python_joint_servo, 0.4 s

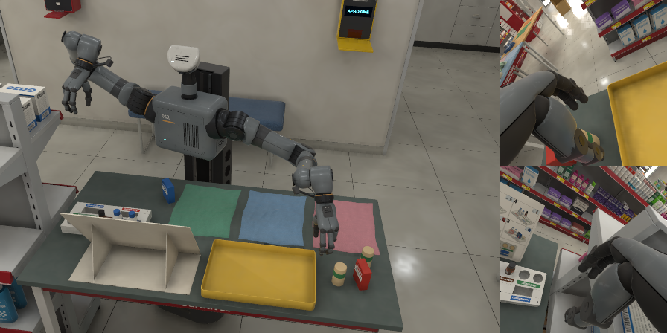R joints 114 117 -65 118 -73 95 -145, 372 -278 444, 1 -1 -100, 100 -8 1, 58, tips 17 10 124, 27 84 124, 6 84 124, -13 40 67. L joints -23 65 41 102 57 -76 23, 404 683 170, 0 0 -100, -82 -57 0, 68, tips 17 -5 124, 27 -89 125, 6 -89 125, -13 -40 67. Torso joints 591. Base. Camera 1549 848 1200, -78 -29 -55, -38 92 4
right.servo_j([1.982, 2.037, -1.128, 2.060, -1.271, 1.656, -2.534])
right.gripper.move(0.058)
right.move_thumb(0.017, 0.010, 0.124)
right.move_index(0.027, 0.084, 0.124)
right.move_middle(0.006, 0.084, 0.124)
right.move_ring(-0.013, 0.040, 0.067)
left.servo_j([-0.405, 1.141, 0.720, 1.789, 0.993, -1.329, 0.401])
left.gripper.move(0.068)
left.move_thumb(0.017, -0.005, 0.124)
left.move_index(0.027, -0.089, 0.125)
left.move_middle(0.006, -0.089, 0.125)
left.move_ring(-0.013, -0.040, 0.067)
torso.move(0.591)
base.move(0.000, 0.000, 0.000)

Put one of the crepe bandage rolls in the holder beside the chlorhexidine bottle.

right.servo_j([1.981, 2.039, -1.129, 2.062, -1.271, 1.654, -2.534])
left.servo_j([-0.329, 1.206, 0.619, 1.538, 0.929, -1.234, 0.460])
left.move_thumb(0.017, -0.004, 0.124)
left.move_ring(-0.013, -0.040, 0.066)
torso.move(0.592)
